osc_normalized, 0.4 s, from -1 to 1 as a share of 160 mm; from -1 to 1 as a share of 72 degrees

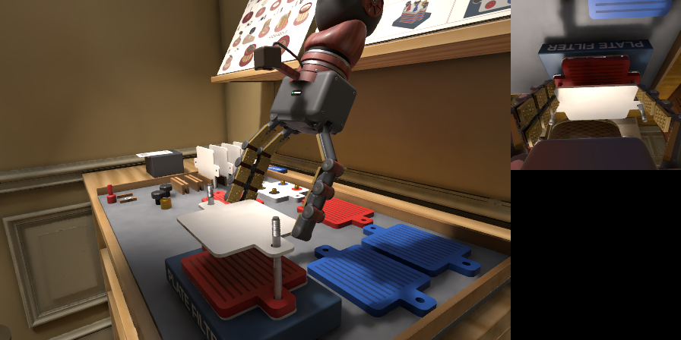R 497 11 113, -48 -7 -87, 16 -99 -1, 119. Camera 350 -313 252, 38 90 -23, 92 -39 -4

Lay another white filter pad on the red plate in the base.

[-0.001, -0.001, -0.162, 0.010, -0.073, 0.000, -0.74]
